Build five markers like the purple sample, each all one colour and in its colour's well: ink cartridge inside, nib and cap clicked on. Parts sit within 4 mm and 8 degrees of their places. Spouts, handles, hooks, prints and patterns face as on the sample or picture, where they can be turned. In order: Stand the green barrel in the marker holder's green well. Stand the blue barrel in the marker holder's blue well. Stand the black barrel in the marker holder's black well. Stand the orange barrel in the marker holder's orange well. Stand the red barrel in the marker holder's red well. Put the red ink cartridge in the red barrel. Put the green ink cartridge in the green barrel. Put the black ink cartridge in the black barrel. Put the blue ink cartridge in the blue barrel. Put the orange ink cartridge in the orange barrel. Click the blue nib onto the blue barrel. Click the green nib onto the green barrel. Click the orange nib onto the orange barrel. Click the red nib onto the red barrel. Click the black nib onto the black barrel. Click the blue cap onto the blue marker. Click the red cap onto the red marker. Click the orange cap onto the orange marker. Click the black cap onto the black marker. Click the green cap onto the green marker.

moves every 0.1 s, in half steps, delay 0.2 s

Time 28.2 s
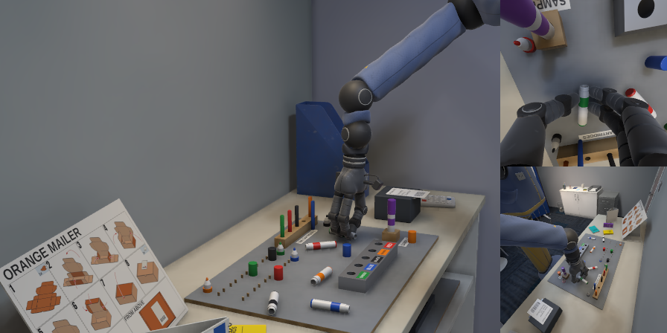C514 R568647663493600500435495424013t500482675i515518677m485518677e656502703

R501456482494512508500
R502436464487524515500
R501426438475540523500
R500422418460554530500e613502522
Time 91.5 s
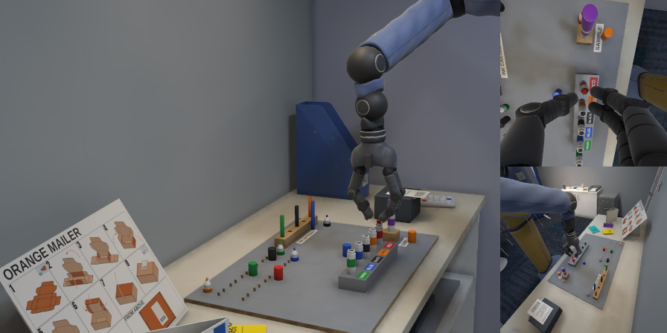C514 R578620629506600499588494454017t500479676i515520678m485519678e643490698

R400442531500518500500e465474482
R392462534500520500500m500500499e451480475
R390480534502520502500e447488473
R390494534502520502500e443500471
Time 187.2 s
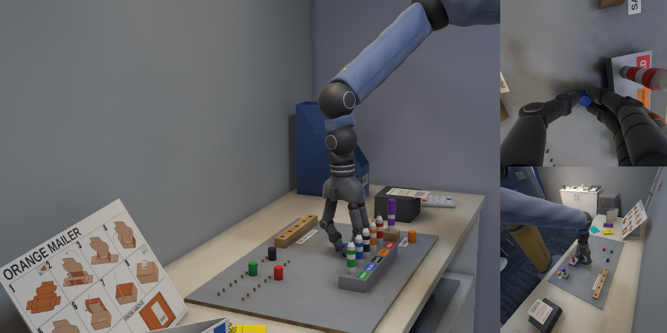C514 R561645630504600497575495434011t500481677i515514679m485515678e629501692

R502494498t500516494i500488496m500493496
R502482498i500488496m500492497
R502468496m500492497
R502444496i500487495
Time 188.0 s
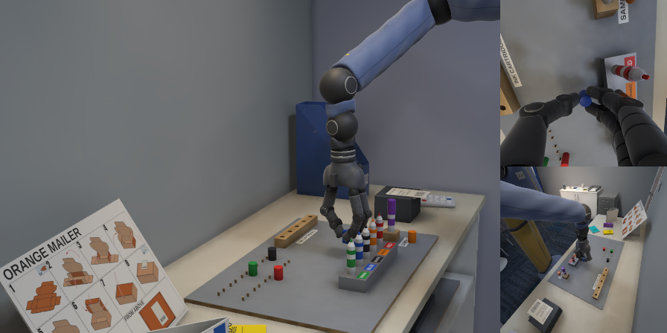C514 R562632629504600496575495434007t500483676i515513679m485513677e632494693

R507416402498480500500t500518492i500483493e463462478
R510434390498478500500e448468467
R510456390498478500500
R509486408498482500500
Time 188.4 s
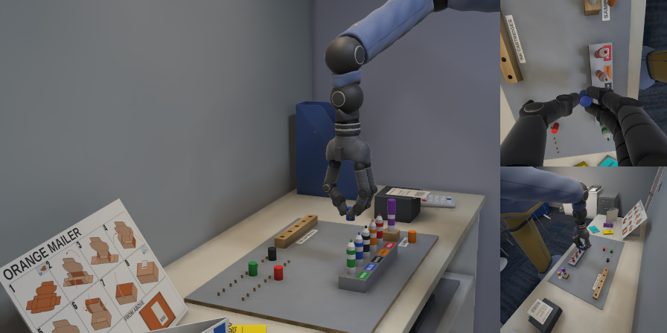C514 R562614612503600496582496444006t500484676i515513678m485513677e624485689

R506506432498486500500t500516493i500485494m500490496
R506522462498492500500t500517492i500484493m500489495
R503524484t500512495i500487495m500493497
R502514494
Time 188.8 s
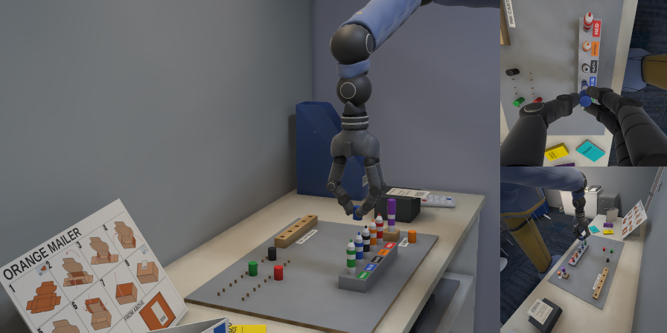C514 R563612595503600495589495454007t500484676i515513678m485513677e614487683

hold
hold
hold
R500504502504500496500t500515494i500485494m500490497
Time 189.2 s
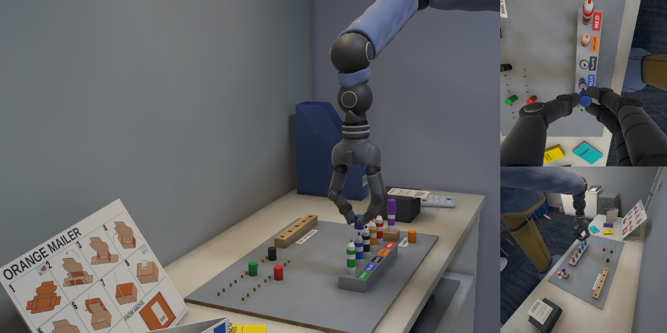C514 R563615594503600495589495454007t500483676i515513679m485513677e614488682

R500510508509500490500t500516493m500489496
R500516504i500484493e479500483
R502520500
R504520498
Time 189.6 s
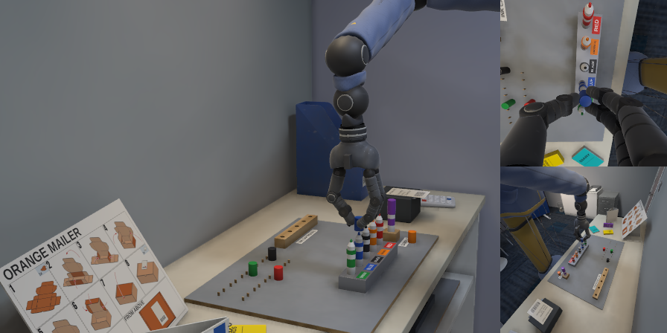C514 R563617595507600498589493454007t500483676i515513678m485513677e611488680

R504522498
R502524498
R500522498
R500518496
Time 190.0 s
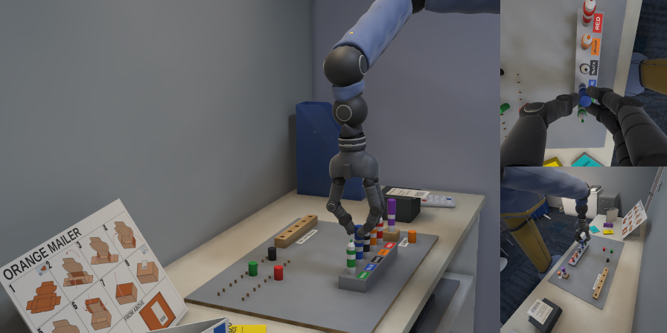C514 R564623596508600498589493454007t500483676i515513678m485513677e609490679

R502520496t500518492i500483493m500488495
R504522498t500521490i500481492m500486493
R504522500t500523489i500480491m500484493
R504522500
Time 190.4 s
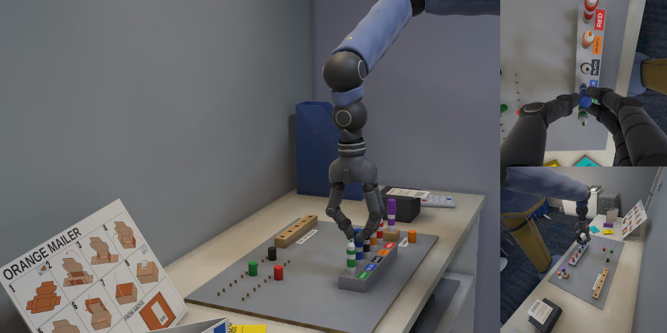C514 R563625595507600498589493454006t500484675i515513678m485512677e608492679

R504520498t500522490
R504510498i500479492
R506498498
R506486496
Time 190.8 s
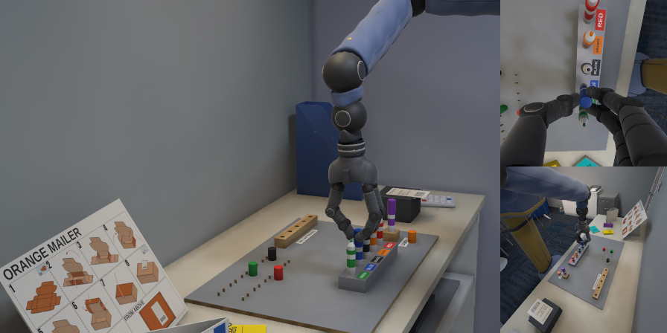C514 R563625596507600498589493454005t500485675i515514677m485512676e608492679

R504478496
R504476496t500520491i500481492m500486494
R504484496t500516493i500485494m500490496
R502492498
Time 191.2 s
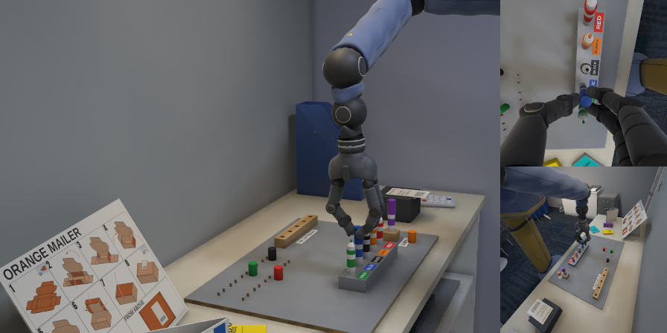C514 R563622596507600498589493454006t500484675i515513678m485512677e609491679

R500496498
Rm500489496
hold
hold
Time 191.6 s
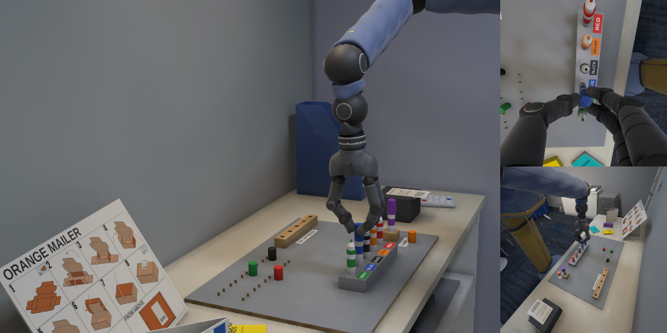C514 R563621596507600498589493454006t500484676i515514678m485513677e610490679

R502506498e498498498
R502514498t500512495i500488495m500492496e496506496
R502512496t500504499i500496499m500497499
R502504496500500500500t500499500i500501500m500501500
R502500498t500498500i500502500m500502500
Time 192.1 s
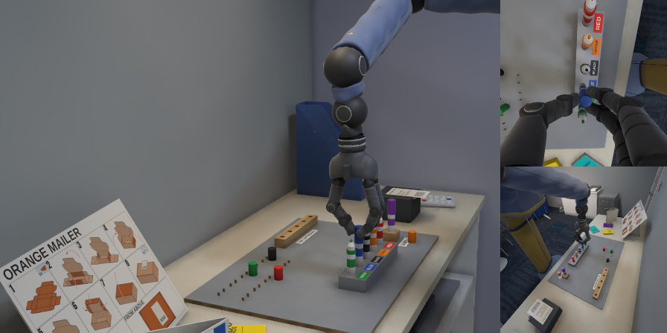C514 R563623596507600499589493454006t500484676i515514678m485513677e609490679

Rt500497500i500503500m500503500
Rt500496500i500504500m500504500
Rt500491500i500512499m500512500
Rt500493500i500513499m500513500
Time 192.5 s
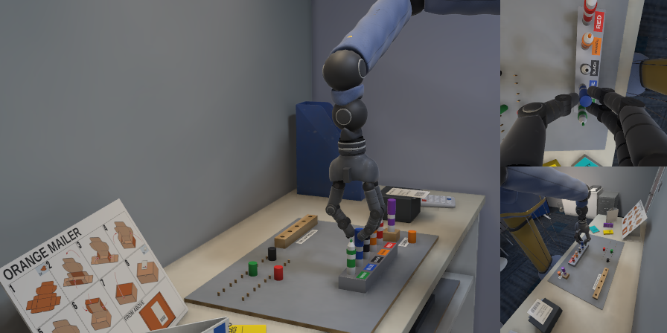C514 R563624596508600498589493454012t500481676i515516679m485515677e609491679

Ri500512499m500512500
Ri500504500m500504500
Ri500498500m500499500
hold
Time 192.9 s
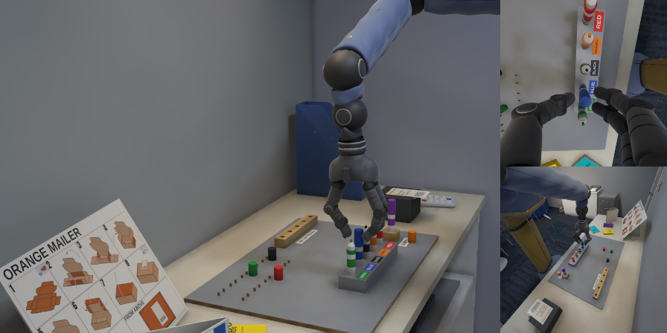C514 R563624596508600498589493454033t500473676i515529678m485528678e609491679

R500492498
R500480498
R498464496i500501500m500501500
R488446497500502500500t500504499i500498500m500498500
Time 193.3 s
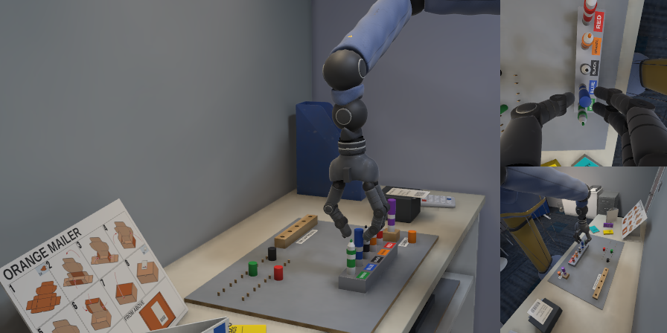C514 R563623596508600498589493454031t500473676i515526678m485527677e609491679

R470444498500506500500t500500501i500501500m500501500
R442460497500510500500t500505499i500496500m500497500e483478483
R416482496502514502500t500499501i500500501m500500501
R398506495502516502500i500499500m500499500
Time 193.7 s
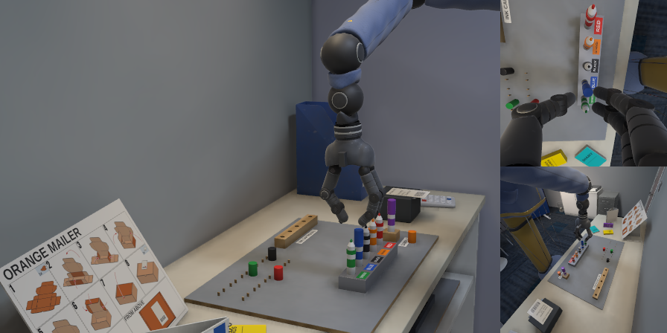C514 R560614596507600498588493452028t500475676i515526678m485526677e610486679

R392530496500516502500
R390552498500518502500m500499500e450536457
R398568497500518504500t500499500e448544451
R416576498500514504500e456552458
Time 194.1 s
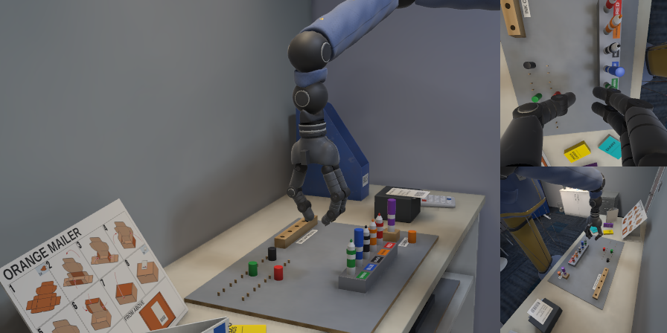C514 R538615596507600497582493443028t500474677i515525678m485525678e600487671

R440570497500510504500e466552466
R466550498e479540479
R486530497502502504500e493522490
hold
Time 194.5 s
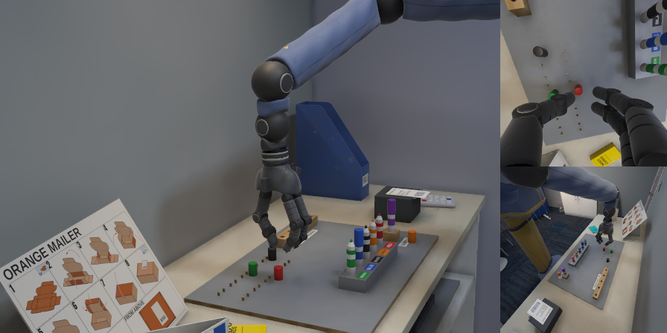C514 R518632596506600496575493434028t500474677i515525678m485525678e589498660

R502498498
R500494498500500502500
hold
R502504498
